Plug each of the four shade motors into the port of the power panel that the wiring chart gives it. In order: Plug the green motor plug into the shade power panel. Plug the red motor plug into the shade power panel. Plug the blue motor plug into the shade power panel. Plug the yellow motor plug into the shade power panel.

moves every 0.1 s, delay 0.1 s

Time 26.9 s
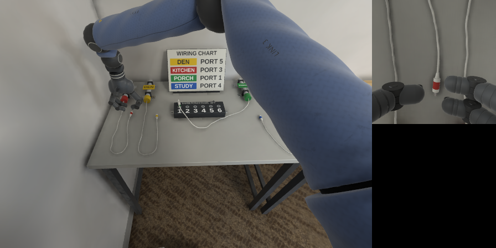C547 R428639408500600500400500504023t500477658i515522660m485521660e523518363

R497518496501502500500
R497523497501502500500
R498523497500502500500
R499518498500502500500
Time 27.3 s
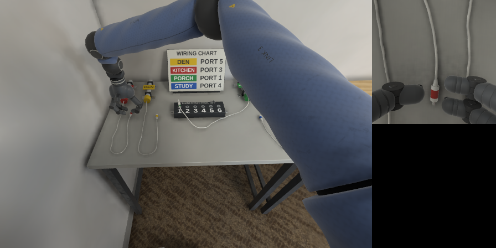C547 R426648407500600500400500506023t500477658i515522660m485521660e521525364

R500512498
R500507498501501500500
hold
hold
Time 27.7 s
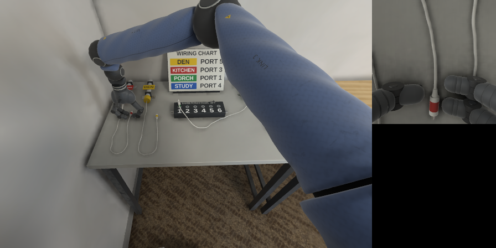C547 R426652407500600500400500508022t500477658i515521660m485521660e521528364

R500501499m500501500
R500502499t500504500i500496500m500496500
hold
Rt500504501i500496501m500496501
Rt500503501i500496501m500496501
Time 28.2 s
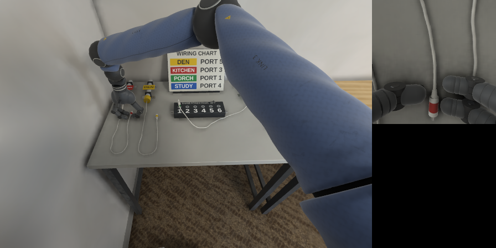C547 R426653407500600500400500508017t500479658i515519659m485519659e521528364

Rt500503501i500496501m500496501
Rt500503500i500496500m500495500
Rt500504500i500495500m500495500
Rt500504500m500495500
